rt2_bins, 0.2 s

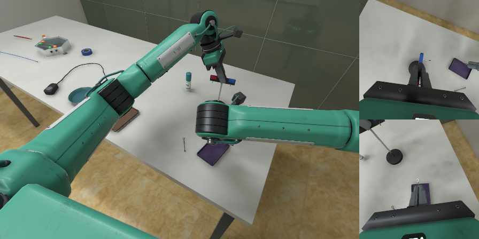R 536 28 87, 57 -13 -81, -28 -96 -4, 1. L 743 77 153, 1 -45 -89, -100 0 -1, 8. Camera 132 28 553, 64 24 -73, 34 -94 0

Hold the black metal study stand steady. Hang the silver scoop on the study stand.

0 137 129 136 123 101 135 254 128 128 128 128 128 128 255
